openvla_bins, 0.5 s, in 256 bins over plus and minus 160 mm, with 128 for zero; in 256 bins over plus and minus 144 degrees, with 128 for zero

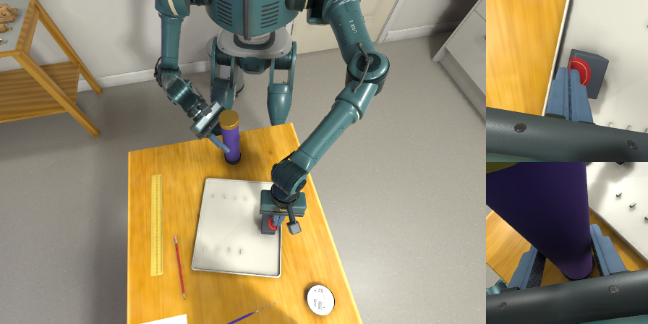R -37 -61 790, 68 66 32, -55 75 -36, 48. L 98 166 721, -2 64 77, -100 -6 3, 0. Base. Camera 778, -2 -45 -89

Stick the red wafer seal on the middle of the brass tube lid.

128 128 128 128 128 128 90 123 120 114 128 131 126 0 128 128 128
